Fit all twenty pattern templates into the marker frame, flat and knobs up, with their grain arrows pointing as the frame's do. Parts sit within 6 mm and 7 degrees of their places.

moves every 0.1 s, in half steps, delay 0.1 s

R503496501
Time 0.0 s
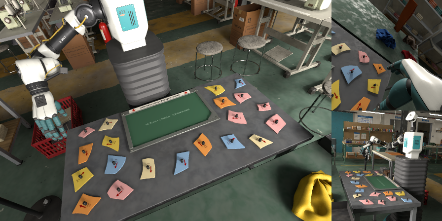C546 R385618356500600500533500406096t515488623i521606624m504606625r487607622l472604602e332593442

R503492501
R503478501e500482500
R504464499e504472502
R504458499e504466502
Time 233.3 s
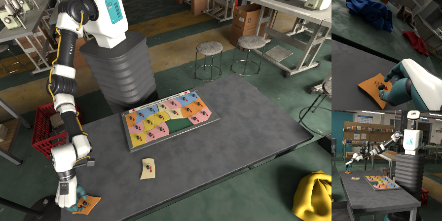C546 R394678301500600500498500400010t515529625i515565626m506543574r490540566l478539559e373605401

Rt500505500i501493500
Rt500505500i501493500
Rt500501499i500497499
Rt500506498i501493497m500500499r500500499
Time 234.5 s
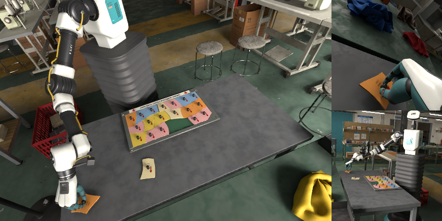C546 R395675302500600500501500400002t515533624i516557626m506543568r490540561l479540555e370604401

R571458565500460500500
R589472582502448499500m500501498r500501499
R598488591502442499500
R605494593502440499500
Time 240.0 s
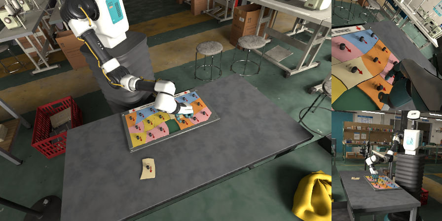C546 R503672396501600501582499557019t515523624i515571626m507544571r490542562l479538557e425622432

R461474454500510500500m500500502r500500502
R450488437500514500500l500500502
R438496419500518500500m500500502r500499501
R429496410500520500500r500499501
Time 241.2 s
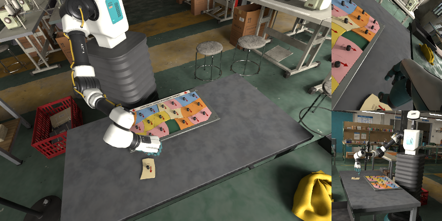C546 R464668345500600500597500523019t515523624i515571626m507544574r490540566l478539560e397611403

R465526456497510499500
R475526471498506501500
R489516488
hold
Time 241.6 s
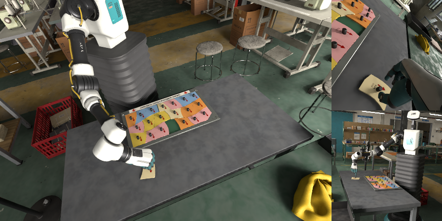C546 R458673337500600500599500517019t515523624i515571626m507544574r490540566l478539560e399606399

R499496503
hold
hold
hold
R501508504502502499500t500505500i500494500
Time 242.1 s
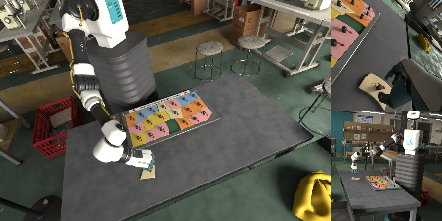C546 R457674336500600499599500517019t515523624i515571626m507544574r490540566l478539560e400606399

R501522504
R501526504t500505500i500494500
R501520504t500505500i500494500
R501508504t500504500i500494500
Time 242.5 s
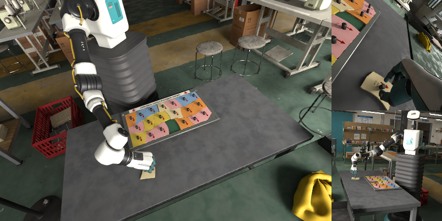C546 R458679336500600500599500516011t515528624i515564626m507544574r490540566l478539560e403605398

R498500504t500504500i501494500
Rt500504500i501493500
R498494504t500505500i501494500
Rt500501500i500497499
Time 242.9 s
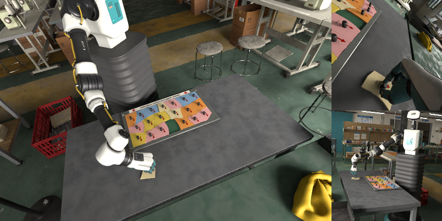C546 R458680336500600500599500516003t515533625i516558626m507544574r490540566l478539560e405604398

Rt500506498i501493497m500500498r500500499l501501499
Rt500507497i501493497m500500497r500500497l501500497
R499494503t500509498i501492498m500500497
R501482504t501509498m500500497r500500497l500500497
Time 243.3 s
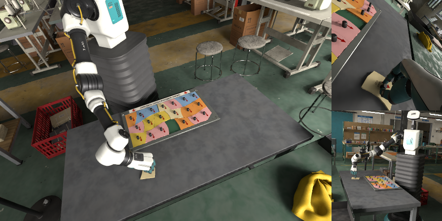C546 R458680336500600500599500516002t515533624i516557626m507544572r490540564l479539558e405605398

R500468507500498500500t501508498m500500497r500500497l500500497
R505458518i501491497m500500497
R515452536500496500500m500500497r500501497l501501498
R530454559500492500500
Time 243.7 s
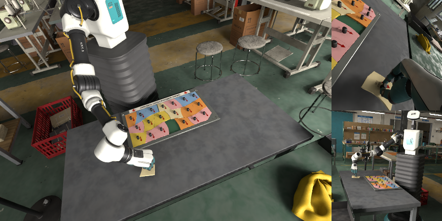C546 R459674338500600500599500517002t515533625i516557626m507544569r490540560l479539555e400606399

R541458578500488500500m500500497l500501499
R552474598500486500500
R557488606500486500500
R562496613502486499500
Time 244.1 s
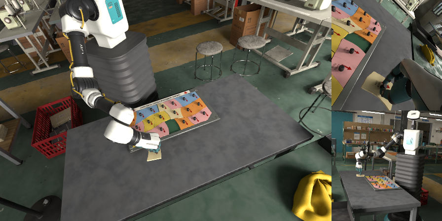C546 R467668354500600499597500525002t515533625i516556626m507544566r490541559l478540553e393613405

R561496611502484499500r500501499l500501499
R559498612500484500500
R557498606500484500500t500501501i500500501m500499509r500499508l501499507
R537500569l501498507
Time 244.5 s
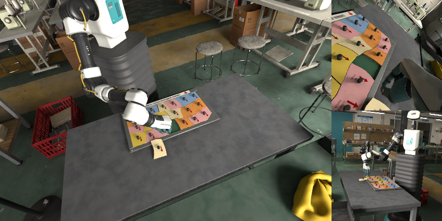C546 R480668377500600499594500535000t515538623i517551624m507544565r490542558l478541553e398622417

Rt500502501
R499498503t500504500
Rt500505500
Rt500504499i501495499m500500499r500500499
